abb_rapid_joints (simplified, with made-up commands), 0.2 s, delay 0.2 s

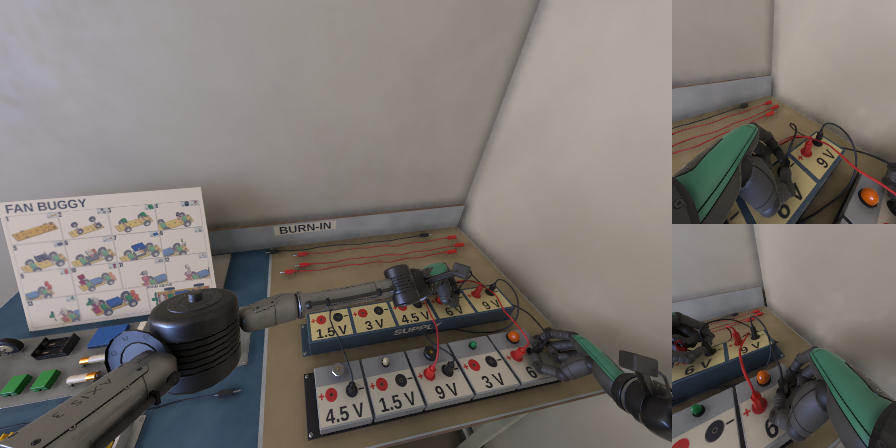R joints -24 13 38 118 59 -54 15, 377 -406 29, 39 53 -76, 82 -57 3, 7, tips 21 31 107, 18 61 107, 7 45 63, -10 43 56, -22 42 50. L joints 67 -4 -89 64 35 -26 87, 497 -290 57, -13 -67 -73, -96 27 -7, 1, tips 18 -34 107, 18 -56 109, 7 -46 62, -10 -44 56, -22 -42 51. Torso joints 272. Base. Head 0 31. Camera 133 0 541, 80 0 -59, 0 -100 0
T_ROB_R: MoveAbsJ [-24.2,12.8,38.2,118.4,58.5,-54.0,15.3], v10, fine, tool0;
T_ROB_R: g_MoveTo 7.0;
T_ROB_R: Set_thumb [20.6,31.1,107.4];
T_ROB_R: Set_index [18.5,60.7,107.4];
T_ROB_R: Set_middle [6.5,45.5,62.9];
T_ROB_R: Set_ring [-9.9,43.1,55.5];
T_ROB_R: Set_little [-22.2,41.8,50.2];
T_ROB_L: MoveAbsJ [66.6,-4.1,-89.3,63.7,34.6,-26.3,87.2], v10, fine, tool0;
T_ROB_L: g_MoveTo 1.5;
T_ROB_L: Set_thumb [18.0,-34.5,107.4];
T_ROB_L: Set_index [18.3,-56.3,109.3];
T_ROB_L: Set_middle [6.8,-45.7,62.5];
T_ROB_L: Set_ring [-10.2,-43.7,55.8];
T_ROB_L: Set_little [-22.4,-41.5,50.8];
Set_torso [271.6];
Set_base [0.0,0.0,0.0];
Set_head [0.0,30.9];

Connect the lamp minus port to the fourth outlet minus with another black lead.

T_ROB_R: MoveAbsJ [-24.3,12.8,38.4,118.6,58.5,-54.1,15.4], v10, fine, tool0;
T_ROB_R: g_MoveTo 14.5;
T_ROB_R: Set_thumb [17.5,25.6,107.3];
T_ROB_R: Set_index [16.9,68.2,107.3];
T_ROB_R: Set_middle [6.5,43.8,72.9];
T_ROB_R: Set_ring [-9.8,40.5,62.3];
T_ROB_R: Set_little [-21.6,39.1,58.6];
T_ROB_L: MoveAbsJ [66.6,-4.0,-89.2,63.9,34.4,-26.3,87.3], v20, fine, tool0;
T_ROB_L: g_MoveTo 0.0;
T_ROB_L: Set_thumb [21.0,-58.9,90.8];
T_ROB_L: Set_index [24.4,-34.0,91.8];
T_ROB_L: Set_middle [6.7,-45.3,61.8];
T_ROB_L: Set_ring [-10.4,-43.8,55.7];
T_ROB_L: Set_little [-22.0,-41.5,50.7];
Set_base [-0.1,0.1,0.0];
